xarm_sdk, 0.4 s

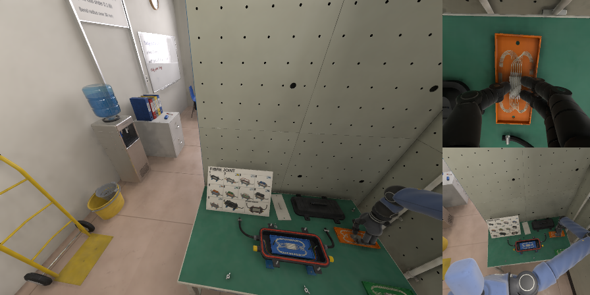R 655 -708 28, -1 -1 -100, -100 3 1, 17, tips 0 -22 177, 15 18 178, -15 18 178. Base. Camera 143 2 930, 81 12 -57, 14 -99 -1
arm.set_servo_cartesian([655.0, -707.7, 28.0, 179.7, -0.5, -91.9])
arm.set_gripper_position(97)
arm.move_thumb(0.0, -22.2, 176.9)
arm.move_index(15.2, 17.5, 178.4)
arm.move_middle(-15.2, 17.8, 178.1)
base.move(0.0, 0.0, 0.0)

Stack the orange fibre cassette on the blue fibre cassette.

arm.set_servo_cartesian([655.1, -707.9, 29.2, 179.7, -0.5, -91.9])
arm.set_gripper_position(40)
arm.move_thumb(0.0, -15.7, 175.0)
arm.move_index(15.2, 13.9, 176.9)
arm.move_middle(-15.2, 15.2, 177.0)
